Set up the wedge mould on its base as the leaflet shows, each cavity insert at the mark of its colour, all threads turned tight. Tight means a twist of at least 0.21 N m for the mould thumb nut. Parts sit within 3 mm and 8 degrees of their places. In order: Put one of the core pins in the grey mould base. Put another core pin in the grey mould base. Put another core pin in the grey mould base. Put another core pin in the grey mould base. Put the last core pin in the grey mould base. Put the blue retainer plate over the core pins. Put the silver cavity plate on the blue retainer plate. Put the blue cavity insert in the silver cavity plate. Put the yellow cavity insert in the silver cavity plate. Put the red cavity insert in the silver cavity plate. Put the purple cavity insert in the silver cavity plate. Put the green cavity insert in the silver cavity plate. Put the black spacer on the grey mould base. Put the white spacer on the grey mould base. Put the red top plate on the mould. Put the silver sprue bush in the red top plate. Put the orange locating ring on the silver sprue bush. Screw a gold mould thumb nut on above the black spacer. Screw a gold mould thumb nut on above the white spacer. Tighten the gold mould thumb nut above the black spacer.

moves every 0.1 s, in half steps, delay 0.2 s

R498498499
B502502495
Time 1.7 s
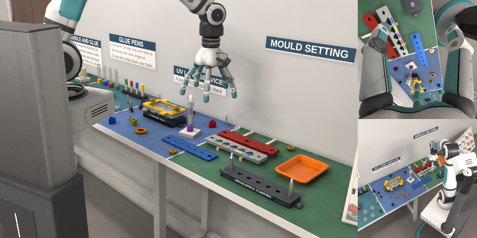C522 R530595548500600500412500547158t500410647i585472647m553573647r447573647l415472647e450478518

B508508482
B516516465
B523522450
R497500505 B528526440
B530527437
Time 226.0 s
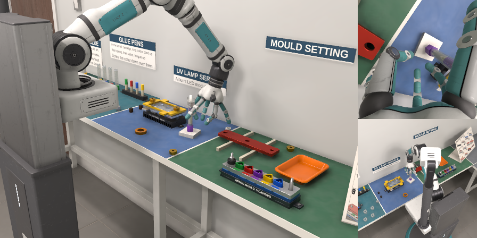C522 R531645605470595492449491586038t500473646i613463629m516522646r484522646l388464629e485515572

R498494498t500501500m499499500r501499500
R498472498t500502499i499500501r501498499l501500501
R502448498t500506498i496501504m497496498r503496498l503501502
R520442503500504498500t500501500i500500501m500499500r501500500l500500499
R541450509501510492500t500503499i499500501m498498499r502498499l501500500
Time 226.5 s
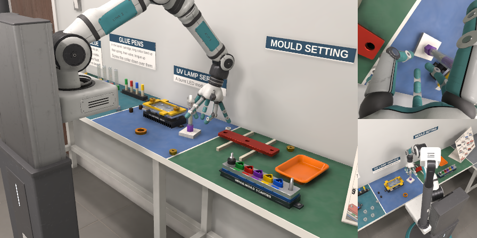C522 R531641605470595492449491586035t500474646i613463629m515521646r485520646l388464630e483512571

R563468513501524482500t500497501i501500499m501501501r499502501l498499498
R575486515501538472500
R577500515498544465500i502499498
R573510515496544465500t500499501i503499497
R555528513495536471500
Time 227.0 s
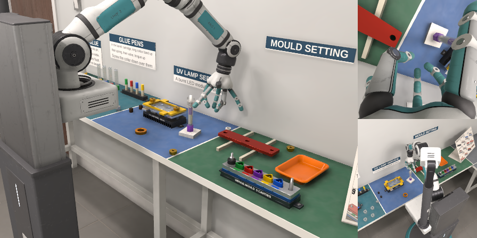C522 R546632608485599497468498595034t500475646i611464631m515520646r485520646l388463629e483511569

R535546508496528477500i501500499
R516556503498516486500i501500499
R502552500
R498532500i502499498
hold
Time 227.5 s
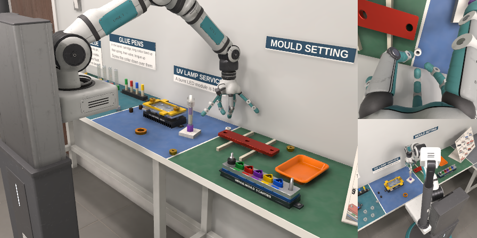C522 R558643611505600495494505600035t500474647i611464631m515520646r485521646l387463629e486518573

R498500498
hold
hold
hold
hold
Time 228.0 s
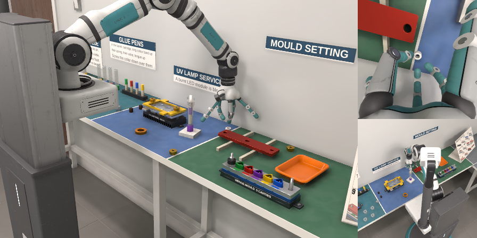C522 R558646611505600495494505600035t500474647i613463629m515520646r485521646l387463629e486519573

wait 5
R502516500
R506534503498500500500
R504540503
R502532500500500500500
R500522498
R498514498
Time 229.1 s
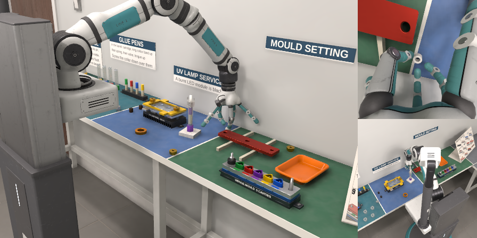C522 R559653612505600494494506600035t500474647i613463629m515520646r485521646l387463629e488524575

R498506498
hold
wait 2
R500498500t500504500m498498501r501498501
Rt500505500m497497501r502497501
Rt500505500m497496500r503496500
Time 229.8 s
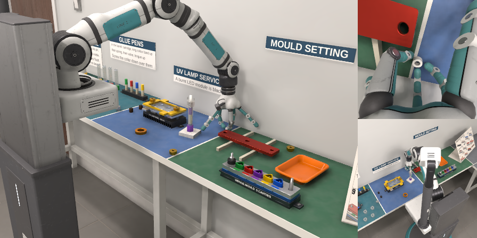C522 R559656612505600495494506600035t500474647i613463629m515520646r485521646l387463629e489527575

Rt500505500m496495500r504495500
Rt500505500m497495500r504495500
R498498498t500505500m497495500r503495500
Rt500501499m499499499
Rt500505497i499500501m497496497r503496497l501500501
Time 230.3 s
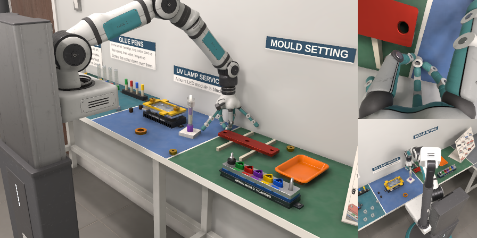C522 R559656612505600495494506600022t500481647i613463629m511515648r489516648l387463629e489527575

Rt500509495i496501503m495493495r505494495l503501503
Rt500513493i493502506m493491494r506492494l506502505
Rt500510495i494502505m495493496r505493496l506502505
Ri494502505l506502505
R498488498i494502505r505493496l506502505
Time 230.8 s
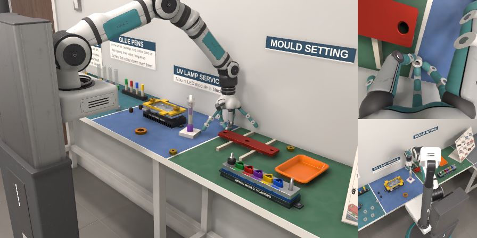C522 R559656612505600495494506600019t500483646i608465633m510514647r490514647l391464632e489527575

R498472498i494502505l506502504
R500450498500502500500i494502504l506502504
R500428498500504500500t500510495m495492495l506502504
R502418488500508500500i498501501r506492495l506502504
R505424470500510500500i496502502l507502504
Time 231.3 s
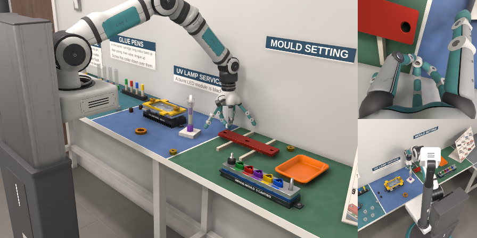C522 R559649612505600495495506600019t500483646i599467640m510514647r490514647l400467639e487520574

R510438441500512502500i495502503l507502504
R518454408500518502500t500511494i495502503m494492495l506502503
R524472384500522500500i496501502
R525486377500522500500
R525496377500524500500
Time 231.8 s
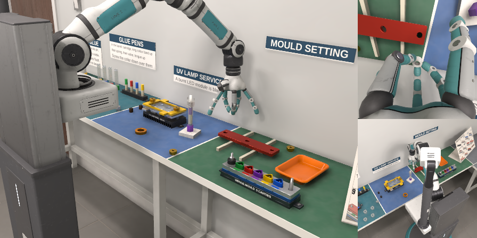C522 R562632596504600494508506600019t500483646i593470643m510514647r490514647l409470644e485509562

R527498377500524500500i498501501
R525498377500526500500
R525498377498526500500
R525498377498526500500
R525498377498526500500
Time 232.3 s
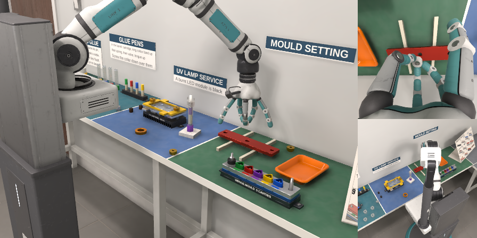C522 R569631562502600494531505595019t500483646i590471645m510514647r490514647l410471645e489507547

R523498376500526500500
R525498377500526500500
R525498377498526500500
R525498378498524500500
R523498378498522500500
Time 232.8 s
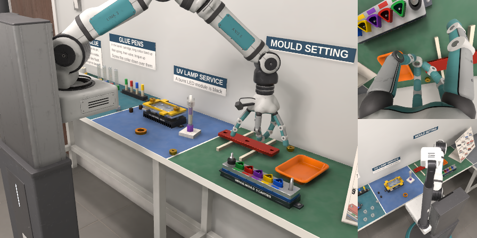C522 R576631531500600494551505586019t500483646i590471645m510514647r490514647l410471645e492510534

R523498378498522498500
R523500380500520498500
R522502382500516500500
R519506400498512500500
R512512429
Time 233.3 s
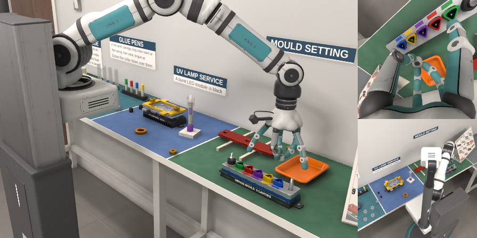C522 R584631494499600494570505572019t500483646i590471645m510514647r490514647l410471645e497522515

R507512461498502498500
R501504484
hold
hold
R498498502
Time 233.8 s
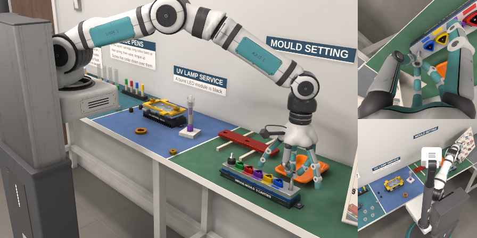C522 R587634480499600493573505568019t500483646i590471645m510514647r490514647l410471645e499529510

hold
R498498502
R495498503
R495498503
hold
hold
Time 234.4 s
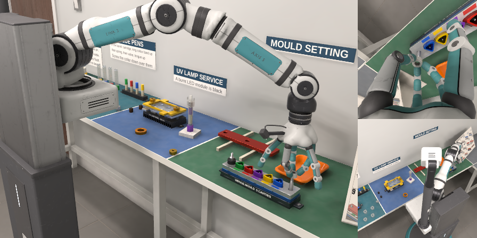C522 R587634480499600493573505568019t500483646i590471645m510514647r490514647l410471645e499528510

hold
R498500502
R496504501
R496508499
R498508500
R498508500
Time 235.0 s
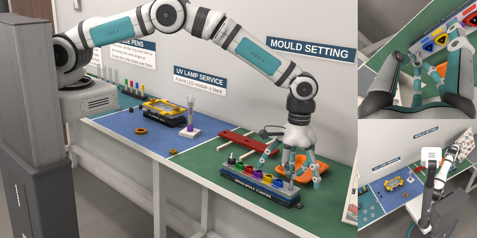C522 R587636480499600493573505568019t500483646i590471645m510514647r490514647l410471645e499529510

R498508500i499500500m495492496r506491495
R496508499
R496508501
R498508502
R498508500
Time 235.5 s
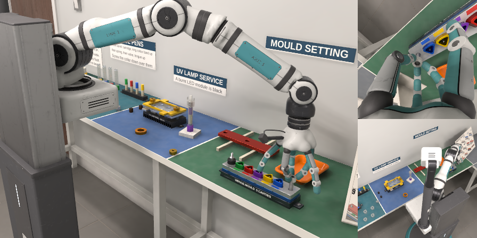C522 R587638480499600493573505568019t500483646i589471645m510514647r490514647l410471645e499530510

R498506500
R498506500
R496496499
R496492499
hold
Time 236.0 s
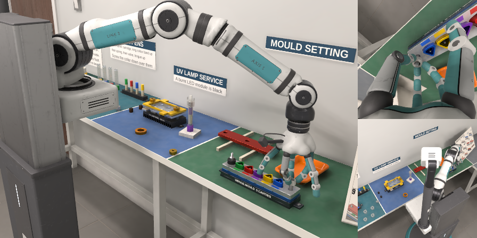C522 R587641480499600493573505568019t500483646i589471645m510514647r490514647l410471645e500532510

hold
hold
hold
R498494502
R498490502
hold
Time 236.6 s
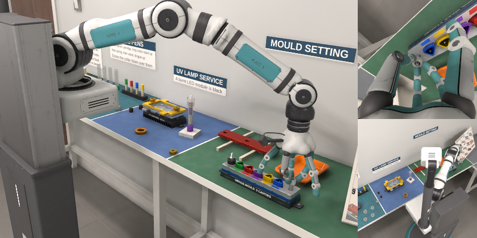C522 R587640480499600493573505568019t500483646i589471645m510514647r490514647l410471645e500531510

R496496499
Rt500510495m494492495r507491494
hold
hold
hold
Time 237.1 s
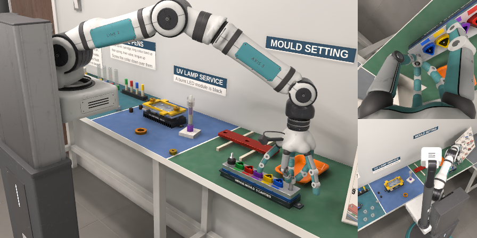C522 R587639480499600493573505568019t500483646i589471645m510514647r490514647l410471645e499531510

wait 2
R498496500
R498498500
R498504500
R498508500
R498506500
R498506500
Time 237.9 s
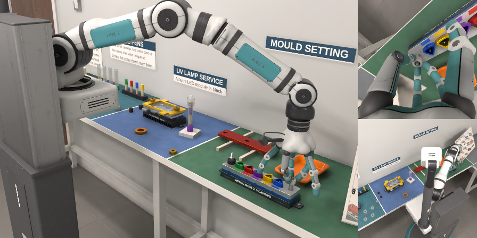C522 R587640480499600493573505568019t500483646i589471645m510514647r490514647l410471645e500531510

R496508499
R496508499
R496508499
R496508499
R496506499
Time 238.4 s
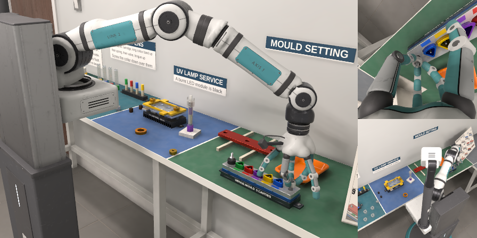C522 R587643480499600493573505568019t500483646i589471645m510514647r490514647l410471645e500533510

R496506501
R496508501
R496506499
hold
hold
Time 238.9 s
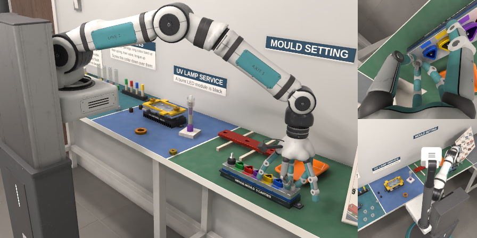C522 R587645480499600493573505568019t500483646i589471645m510514647r490514647l410471645e501535510

Rt500508496m495494496r504493496
Rt500503499m498498499r502498499
Rt500499500m501500500r500501500
Rm501500500
Rt500499500m501500500r500500499
R498498502m500501499r500500499
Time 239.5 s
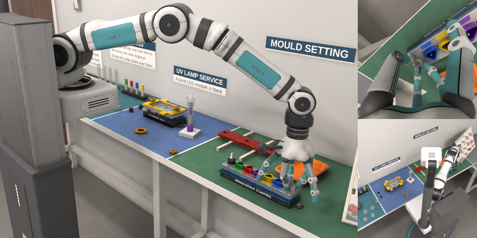C522 R587645480499600493573505568022t500481647i589471645m511516647r489516647l410471645e501535510

Rt500497499m502502499r498502499
Rt500493500i508497496m504506500r496505500l492498496
Rt500490500i515495491m506508500r494508500l485495491
Rt500489500i516495490m506509500r493509500l484495490
Rt500489500i514496490m507509500r493509500l486496490
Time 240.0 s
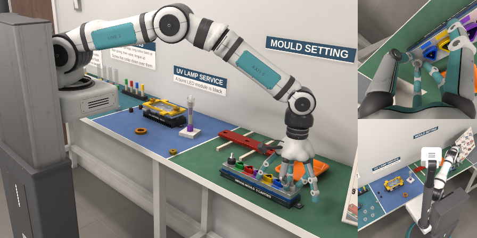C522 R587645480499600493573505568034t500475647i596469642m515520647r486520646l404469641e501535510

Rt500489500i510497493m507509500r493509500l490497492
Rt500489500i507498494m507509500r493509500
Rt500492500m505507500r495507500
Rt500495500i502499498l498499498
Rr498502500
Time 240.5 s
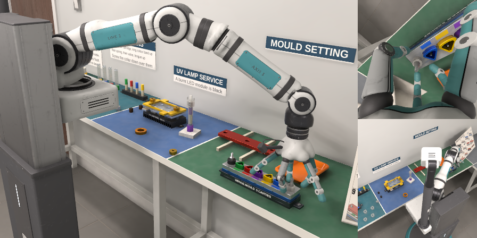C522 R587645480499600493573505568064t500459646i611464631m523532647r477532646l389464631e501535510

R498494500
R498480502
R496466510
R492460535
R487462565502500500500
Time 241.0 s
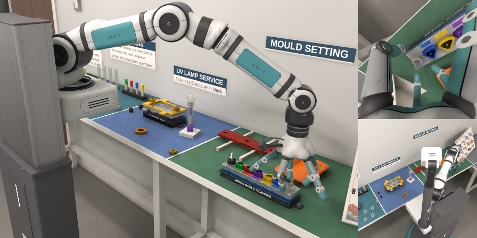C522 R587643481499600493573505568071t500456647i612463629m526535647r474535646l387463629e500534510

R484472595
R480484614502500500500
R479492624504500501500
R479494624
R479496622504500499500
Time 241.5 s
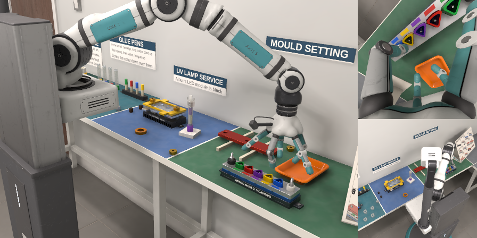C522 R583636508499600495573504569072t500456647i612463629m526535647r474535646l387463629e497520523

R479498622
R477498622504500501500
R479498622504500501500
R479498622504500499500
R479500622504498499500
